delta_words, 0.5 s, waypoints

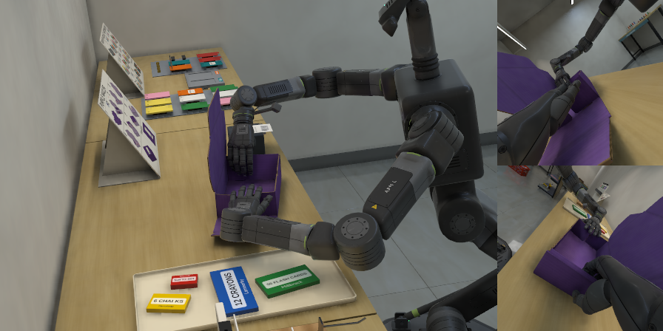R -65 807 1905, -1 99 -14, -10 -14 -99, 16, tips 16 36 122, 21 66 125, 4 67 125, -13 68 122, -28 66 109. L -56 844 1622, 3 83 56, -13 56 -82, 29, tips 56 -104 74, 27 -143 97, 4 -153 102, -18 -145 97, -40 -123 85. Base. Camera 1643, -3 38 92, 100 8 0

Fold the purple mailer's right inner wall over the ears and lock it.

R left 1 up 1 away 1 tipnear 4 close 16t501512497i499488497m500493498r500497499l501497500 L right 2 down 17 near 2 tipnear 3 tipright 1 close 14t500500500i500514514m500500500r500500500l500505506 B500500500
